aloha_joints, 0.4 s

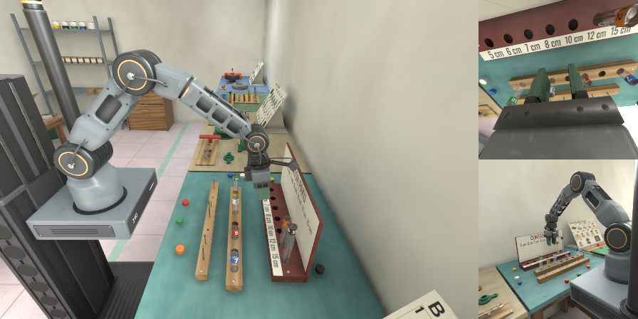R joints 2 35 91 -1 43 0, 596 -19 939, 19 -2 -98, -1 -100 2, 34. Torso joints 493. Base. Camera 496 -596 1388, 3 87 -50, 100 -2 2
[0.031, 0.608, 1.596, -0.021, 0.751, -0.005, 0.36, 0.493, 0.000, 0.000, 0.000]

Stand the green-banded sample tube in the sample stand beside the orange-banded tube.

[-0.145, 0.499, 1.792, -0.058, 0.675, 0.201, 0.36, 0.493, 0.000, 0.000, 0.000]
